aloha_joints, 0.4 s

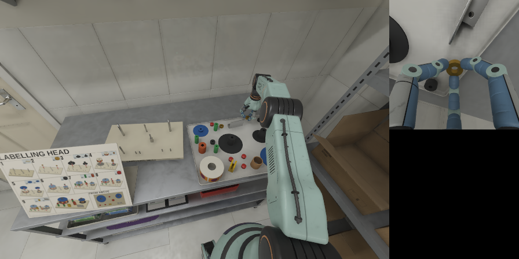R joints 23 70 37 2 69 -23, 640 -280 887, 0 0 -100, 100 -1 0, 22, tips 0 -18 146, 17 10 146, -17 10 146. Torso joints 316. Base. Head -12 50. Camera 45 193 1564, 63 -14 -76, -21 -98 0
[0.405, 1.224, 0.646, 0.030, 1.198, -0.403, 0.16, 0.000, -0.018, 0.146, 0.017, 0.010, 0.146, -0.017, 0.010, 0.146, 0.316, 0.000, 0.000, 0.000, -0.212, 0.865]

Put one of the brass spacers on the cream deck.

[0.308, 1.041, 0.840, 0.022, 1.191, -0.313, 0.05, 0.000, -0.010, 0.143, 0.006, 0.004, 0.141, -0.006, 0.004, 0.141, 0.316, 0.000, 0.000, 0.000, -0.212, 0.865]
